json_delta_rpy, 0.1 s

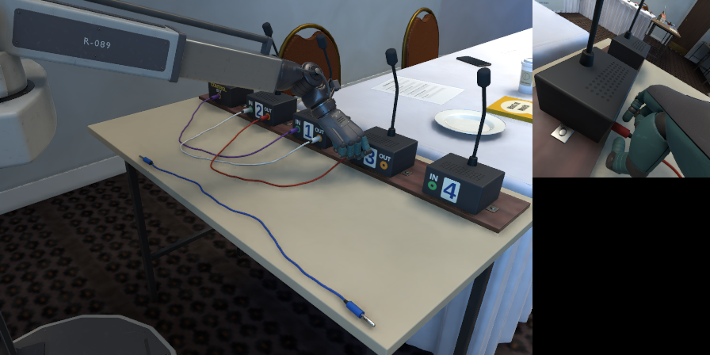R 801 6 33, 22 8 -97, 35 -94 0, 9, tips 16 28 104, 17 69 105, 7 34 77, -8 30 70, -17 30 62. Base. Camera 229 -865 549, 32 81 -49, 93 -37 -1

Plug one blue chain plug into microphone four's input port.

{"arm": {"position": {"x": -0.4, "y": -0.5, "z": 0.1}, "grip": 0.11, "index": {"index_x": 0.5, "index_y": -1.7, "index_z": 0.3}, "middle": {"middle_x": 0.3, "middle_y": 1.0, "middle_z": 0.7}, "ring": {"ring_x": 0.1, "ring_y": 0.4, "ring_z": 1.4}}}
